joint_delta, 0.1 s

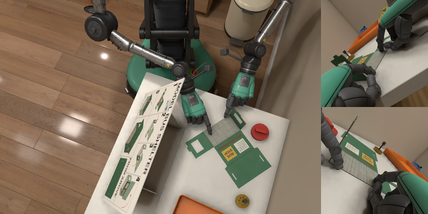R joints 41 9 -71 83 -15 -49 63, 523 125 -15, 36 15 -92, 85 35 39, 0, tips 33 78 94, 28 110 122, 6 40 64, -10 38 59, -22 38 55. L joints -9 60 -22 115 -4 -21 56, 452 250 -17, 37 -10 -92, -89 26 -38, 0, tips 33 -79 94, 30 -111 121, 5 -40 64, -10 -38 59, -22 -37 55. Torso joints 258. Base. Camera 820 32 1049, -31 -5 -95, -3 100 -5

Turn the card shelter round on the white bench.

R506479485485499487508500t500500500i501495501m500501500r500500500l500500500 L502528507475523532506500t500500500i499502501m500500500r500500500l500501500 B500500500
